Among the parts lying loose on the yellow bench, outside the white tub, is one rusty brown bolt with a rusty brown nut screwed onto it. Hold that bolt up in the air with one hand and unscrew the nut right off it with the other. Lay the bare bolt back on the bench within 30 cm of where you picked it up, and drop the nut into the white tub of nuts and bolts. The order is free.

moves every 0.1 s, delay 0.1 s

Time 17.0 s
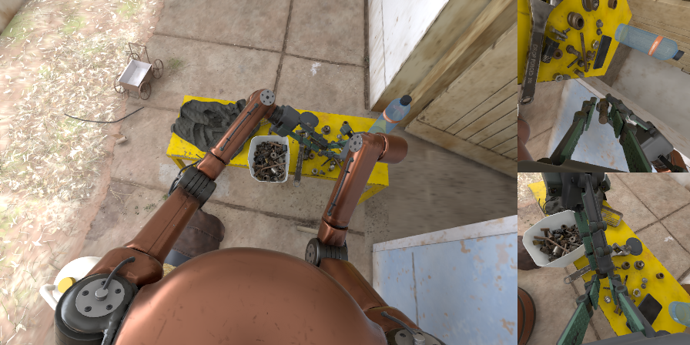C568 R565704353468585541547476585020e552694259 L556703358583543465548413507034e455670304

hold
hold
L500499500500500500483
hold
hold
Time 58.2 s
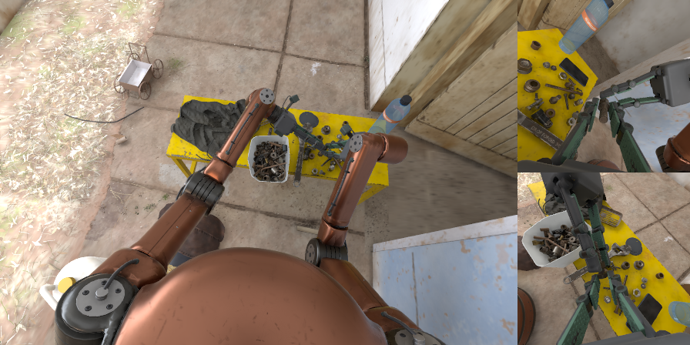C568 R565704353468585542547476585020e552694259 L555702358583543465500437422031e461673300

L500500500511505496500
L500500500531515488500
L500500500550525479500
L500499500562532474500
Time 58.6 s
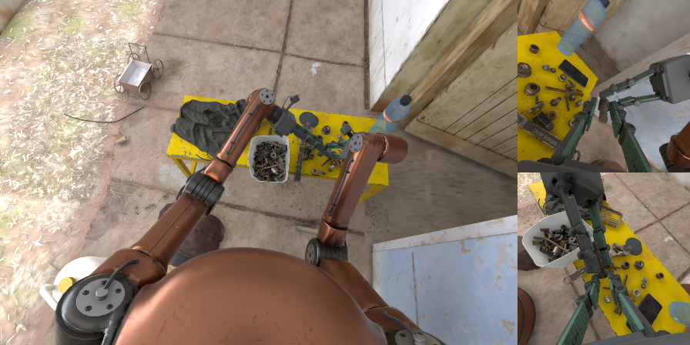C568 R565704353468585542547476585020e552694259 L555703358583544466491450414031e460673300

L500499500566535472500
L500499500568536471500
L499499500568536471500
L499500500569536471500
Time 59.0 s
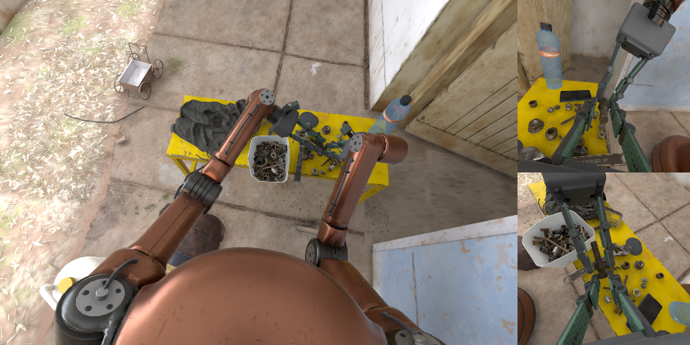C568 R565704353468585542547476585020e552694259 L555702359583543466454522414031e459672301

L500500499569536471500
L500499499569536471500
L500500499569536471500
L499499500568536471500
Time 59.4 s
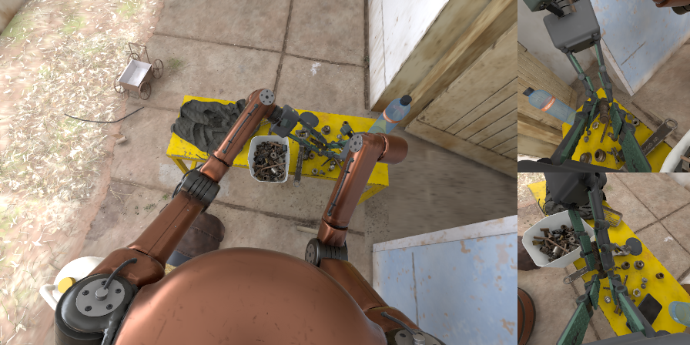C568 R565704353468585542547476585020e552694259 L555702358583544466447581474031e457672302

L500499500568536470500
L500499500568536471500
L500500500569536471500
L500500500569536471500
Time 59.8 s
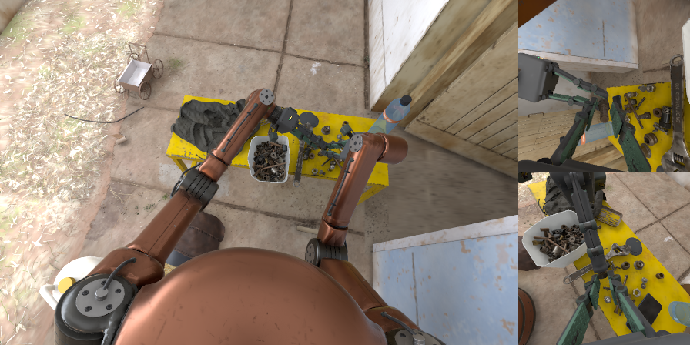C568 R565704353468585542547476585020e552694259 L555702358583543466479583552031e456671303

L500499500569536471500
L500499500569536471500
L499500500569535471500
L499500500569536470500
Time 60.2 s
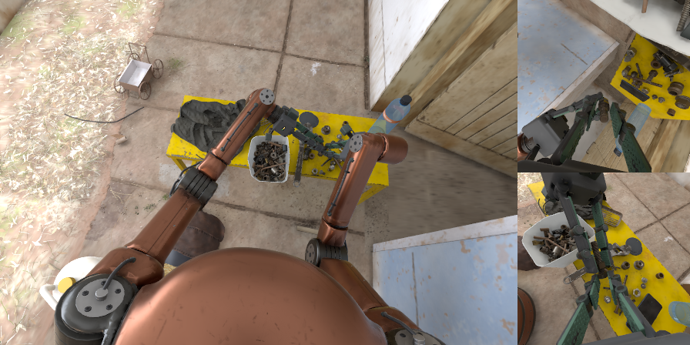C568 R565704353468585542547476585020e552694259 L555702358583543465526525593031e455671303

L500500499569536471500
L500499499569536471500
L500499499569536471500
L500499500568536471500
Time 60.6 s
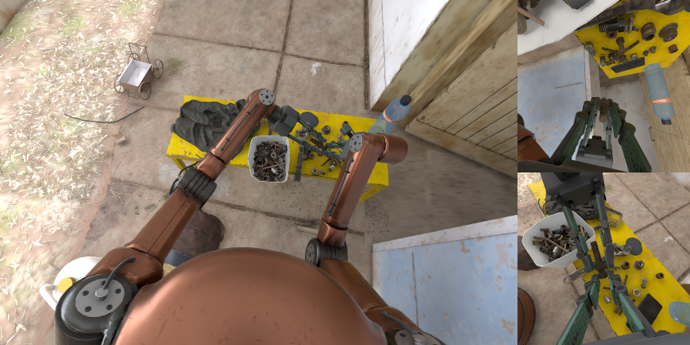C568 R565704353468585542547476585020e552694259 L555702358583544466554450567031e455671304

L500500500557530475500
L500500500538520483500
hold
hold
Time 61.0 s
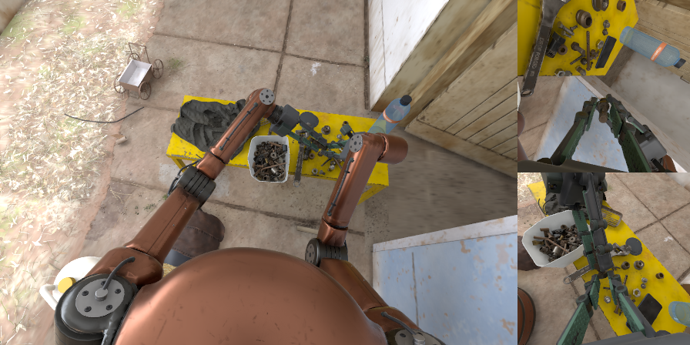C568 R565704353468585542547476585020e552694259 L555702358583543465549413510031e454670304

hold
L500499500501500500500
hold
hold
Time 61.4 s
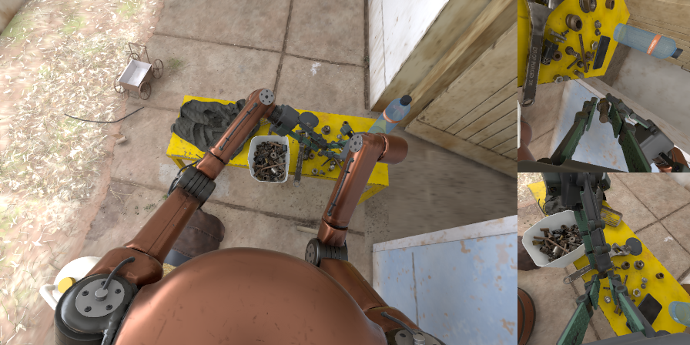C568 R565704353468585542547476585020e552694259 L555703359583543465548412506031e454670304

hold
L500500499500500500486
hold
hold
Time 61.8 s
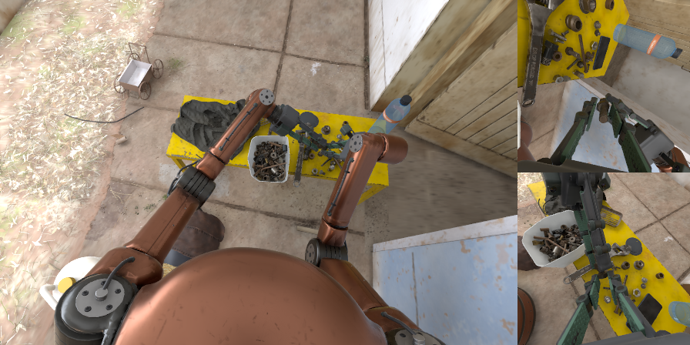C568 R565704353468585542547476585020e552694259 L555703358583543466548412506027e454670304

hold
hold
hold
L500499500489494505500
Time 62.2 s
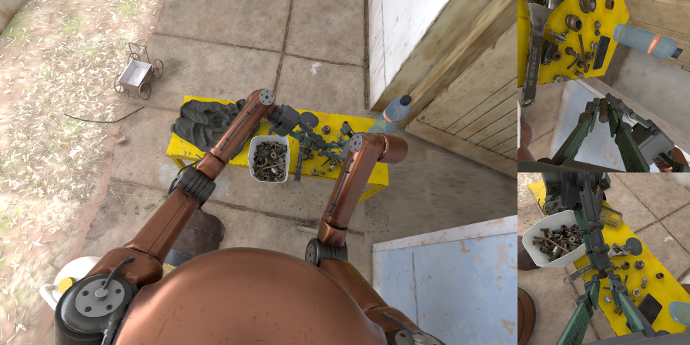C568 R565704353468585542547476585020e552694259 L555703358583543466548412506021e454671304

L500499500470484513500
L500499500451475521500
L500499500439468526500e500499501
L500499500434466528500
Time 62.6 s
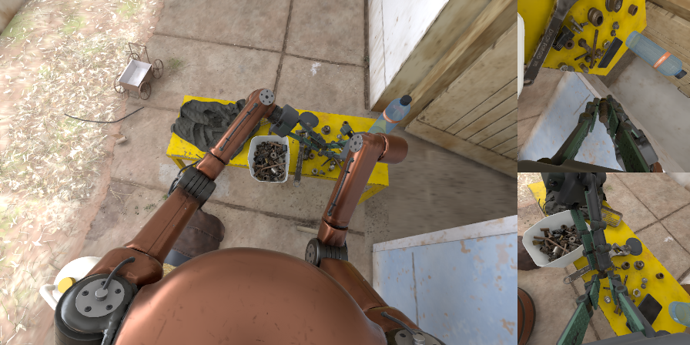C568 R565704353468585542547476585020e552694259 L555702358583543465555432548021e455670304

L500499500432464529500
L500499500431464529500
L500500500431464529500
L500499500431464529500
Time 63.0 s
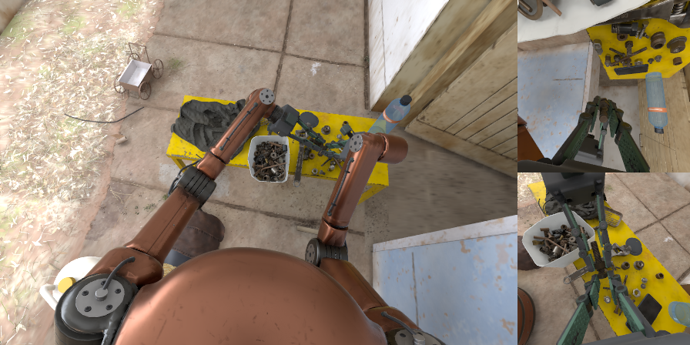C568 R565704353468585542547476585020e552694259 L555702359583543465538501592021e455670304

L500499500432464529500
L500499500432464529500
L500499500432464529500
L500500500431464529500
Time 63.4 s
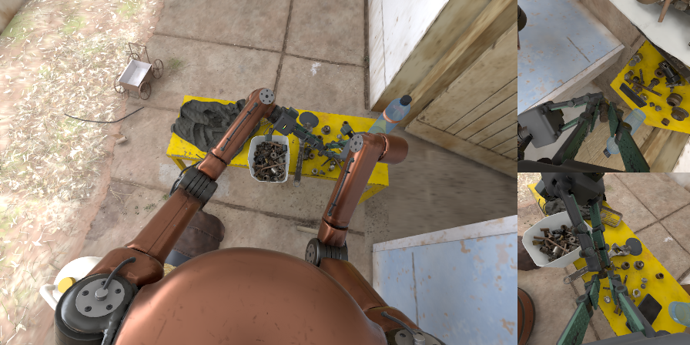C568 R565704353468585542547476585020e552694259 L555702359583543465494569572021e456671303

L500500500431464529500
L500500500431463529500
L500499500432464530500
L500499500432464530500
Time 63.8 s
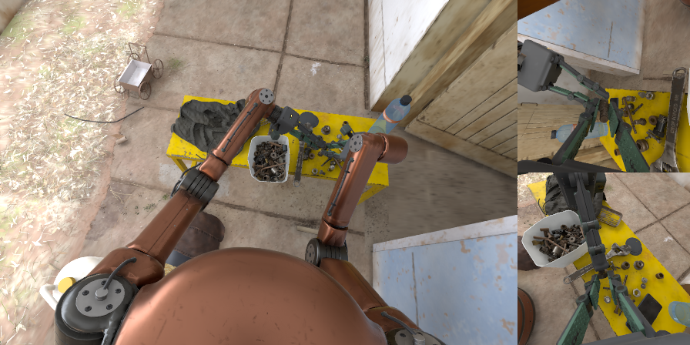C568 R565704353468585542547476585020e552694259 L555702358583543466454589499021e457672302

L500499500432464529500
L500500500431464529500e501502498
L500500500431463529500
L500500500431464529500
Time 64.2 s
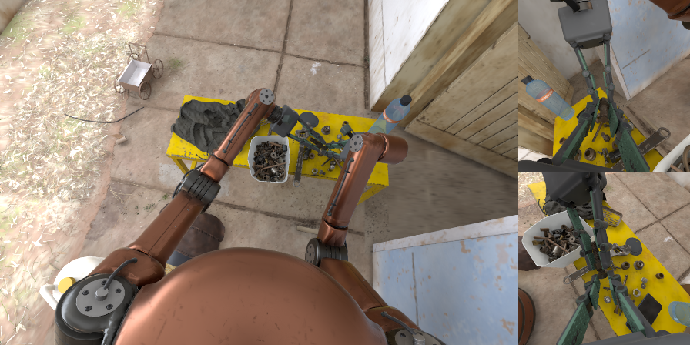C568 R565704353468585542547476585020e552695259 L555702359583543465447545428021e458672302

L500499500432464529500
L500499500432464529500
L500499500432464530500
L500500500442469525500
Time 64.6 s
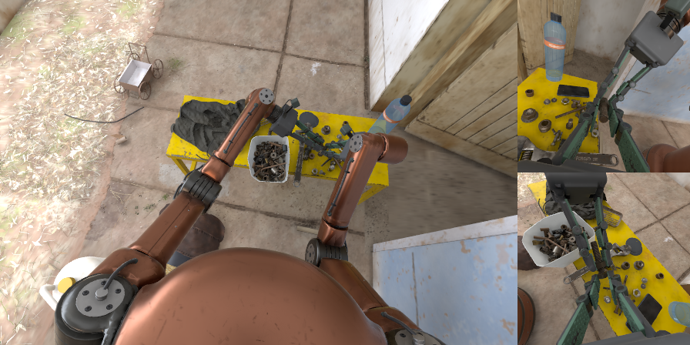C568 R565704353468585542547476585020e552694259 L555702358583543465478469408021e459672301

L500500500461479517500
hold
hold
hold
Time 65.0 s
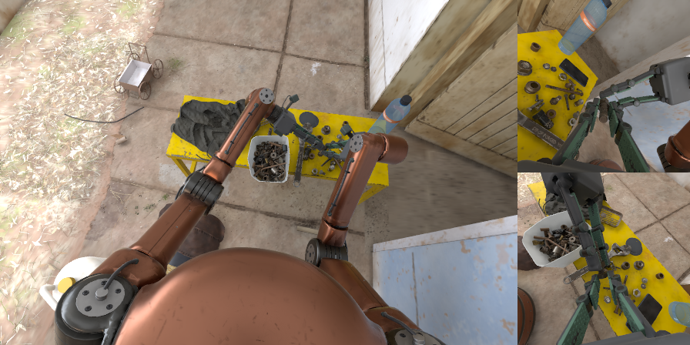C568 R565704353468585542547476585020e552694259 L555702359583543465500438422021e460672301

hold
hold
L500500500500500500510
hold
hold
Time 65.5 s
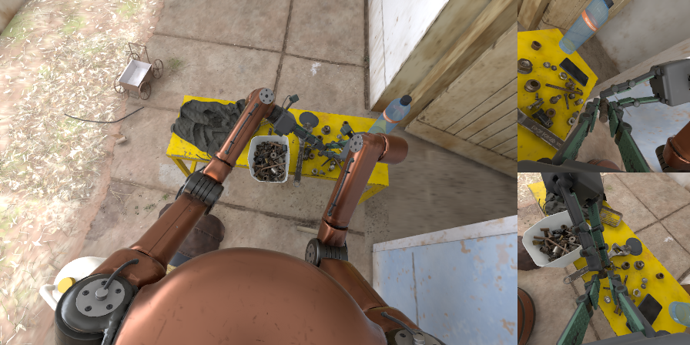C568 R565704353468585542547476585020e552694259 L555702359583543465500437422025e460672301

hold
hold
L500499499
L500499499511505496500
L500499499530515487500
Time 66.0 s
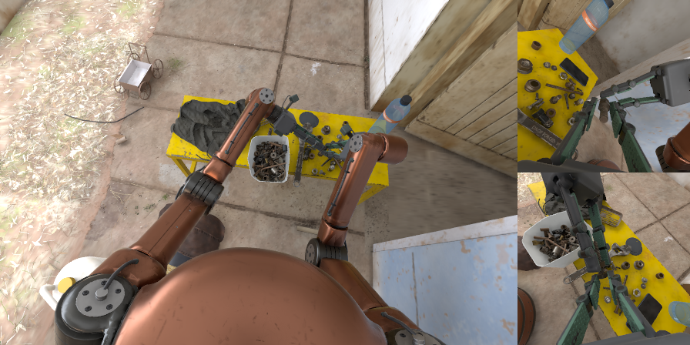C568 R565704353468585542547476585020e552694259 L555702359583543465500437422031e460672301

L500499500550525479500
L499500500562532474500
L499499500567535472500
L500499500568536471500
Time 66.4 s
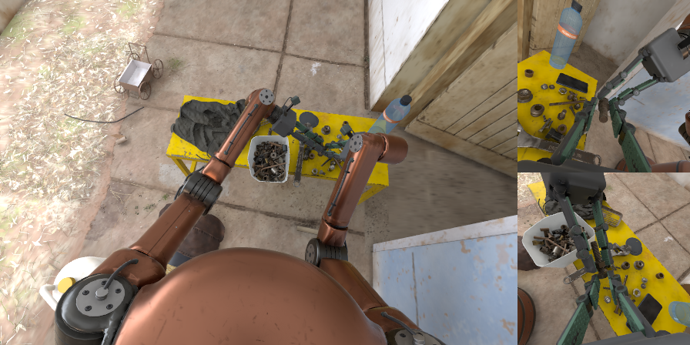C568 R565704353468585542547476585020e552694259 L555702358583544466470483406031e459673301

L500499500568536471500
L500499500568536471500
L500499500569536471500
L500500500569536471500
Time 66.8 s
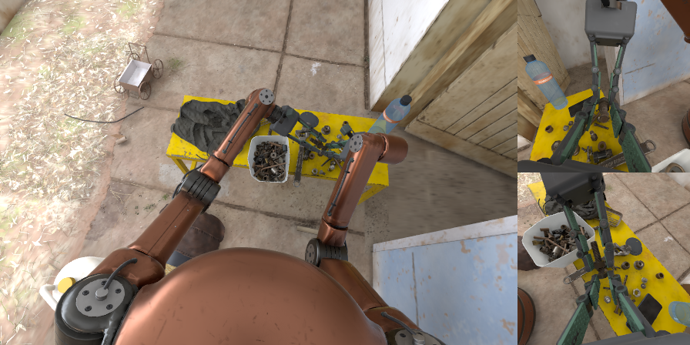C568 R565704353468585542547476585020e552694259 L555702359583543466445556438031e457672302

L500500499569536471500
L500500499568536471500
L499499500568536470500
L500499500569536470500
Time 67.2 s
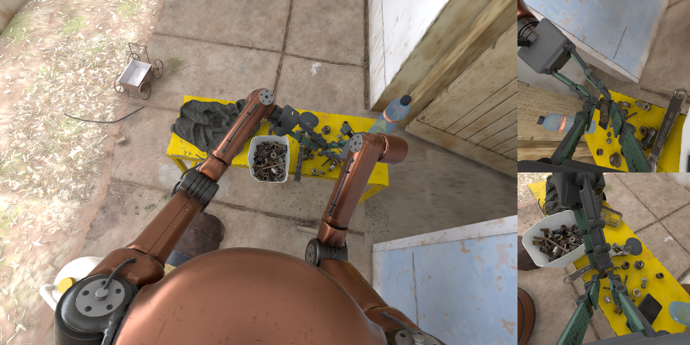C568 R565704353468585542547476585020e552694259 L555702358583543466459590515031e456671303

L500499500569536470500
L500500499569535471500
L500500499569535471500
L499500500569535471500
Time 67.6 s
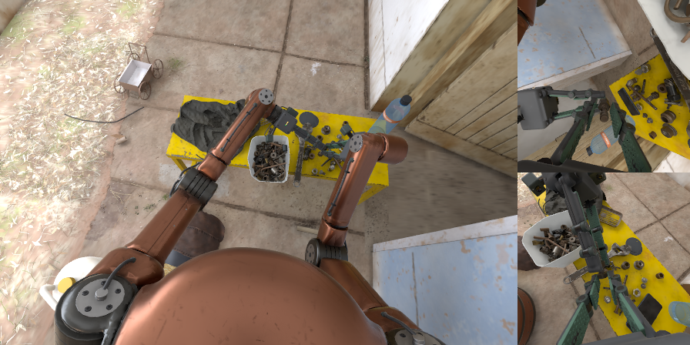C568 R565704353468585542547476585020e552694259 L555702358584543466503559580031e455671303

L499500500569536471500
L500499500569536471500
L500499500569536471500
L500499500569536471500
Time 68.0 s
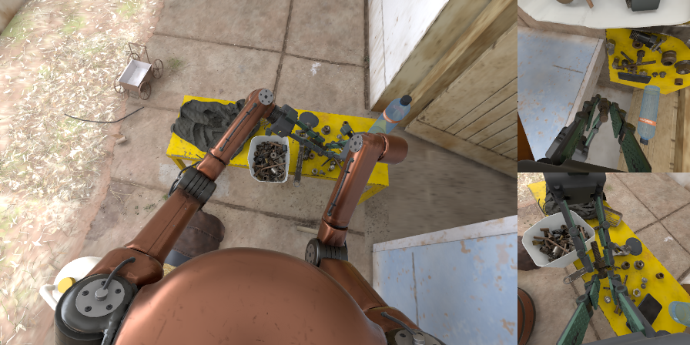C568 R565704353468585542547476585020e552694259 L555702358583543465544486589031e455671304

L500499500569535471500
L500499500569535471500
L500500499558530476500
L500500499539520484500
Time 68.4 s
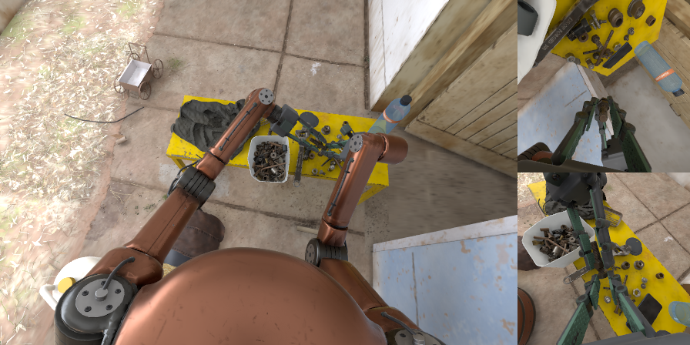C568 R565704353468585542547476585020e552694259 L555702359583543466554423534031e454671304

hold
hold
hold
hold
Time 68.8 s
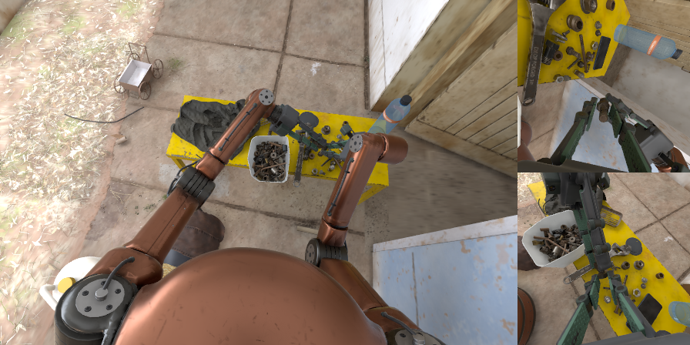C568 R565704353468585542547476585020e552694259 L555702358583544466548413506031e454671304

hold
L500499500500500500486
hold
hold
hold
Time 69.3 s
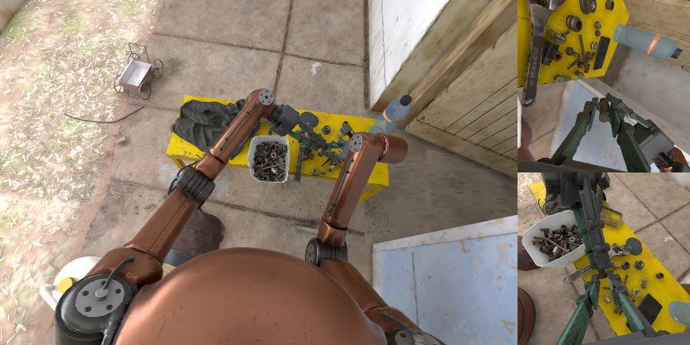C568 R565704353468585542547476585020e552694259 L555702359583544466548413506021e454671304

hold
hold
L500500500489495504500
L500499500470485512500
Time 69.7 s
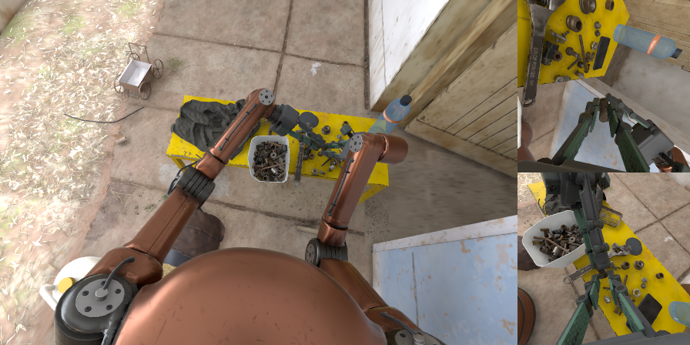C568 R565704353468585542547476585020e552694259 L555702359583544466549413507021e454670304

L500499500451475521500
L500499500438468526500e499499500
L500499499433465528500
L500499500432464529500
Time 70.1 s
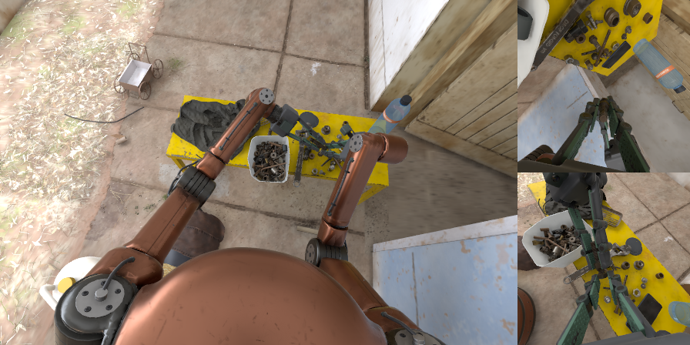C568 R565704353468585542547476585020e552694259 L555702359583543465555446564021e454670304

L499500500432464529500
L500499500432464529500
L500499500431464529500
L500499500431464529500
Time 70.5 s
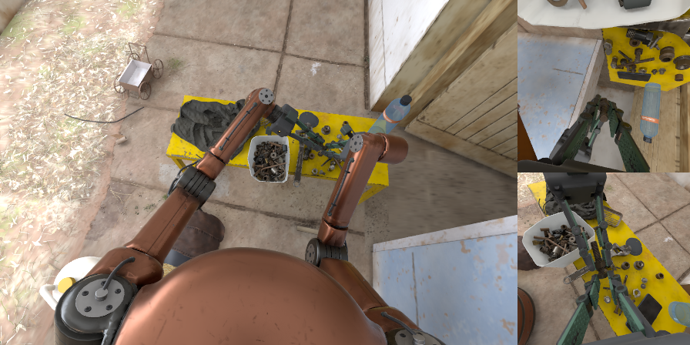C568 R565704353468585542547476585020e552694259 L555702359583543465529520594021e455670304

L500499500431464529500
L500499500432464529500
L500499500432464529500
L500500500432464529500
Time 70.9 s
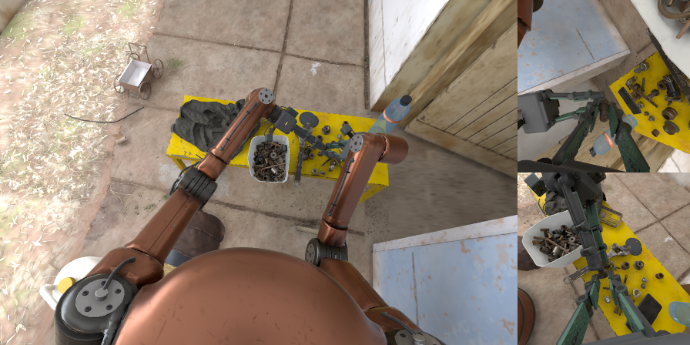C568 R565704353468585542547476585020e552694259 L555702359583543465482580557021e456671303

L500500500431463529500
L500500500431463529500
L500500500431463530500
L500499500431464529500
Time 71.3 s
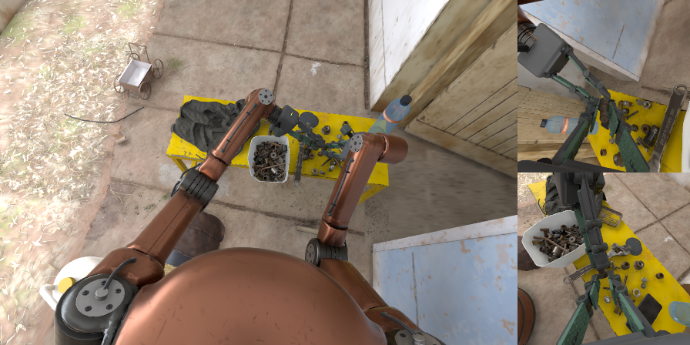C568 R565704353468585542547476585020e552694259 L555702359584543466449583479021e457672302

L500499500431464529500
L500499500432464529500
L500499500432464529500e502501498
L500500500432464529500
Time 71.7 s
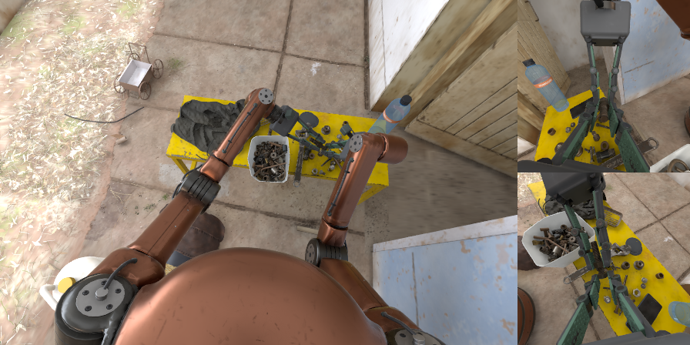C568 R565704353468585542547476585020e552694259 L555702359583543466452527417021e458672302

L500500500431464529500
L500500500431464529500
L500500500442469525500
L500500500462479517500
